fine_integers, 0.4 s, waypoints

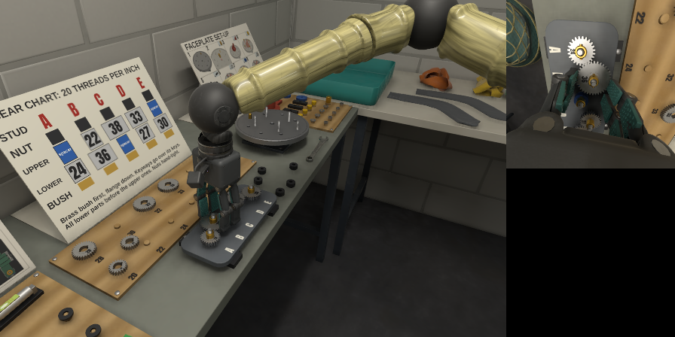R 751 -5 45, 0 0 -100, 100 -7 0, 51. Camera 356 402 509, 51 -67 -53, -79 -61 1
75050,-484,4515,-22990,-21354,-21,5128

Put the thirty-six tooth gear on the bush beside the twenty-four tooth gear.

75004,-433,4490,-23002,-21358,-20,6628
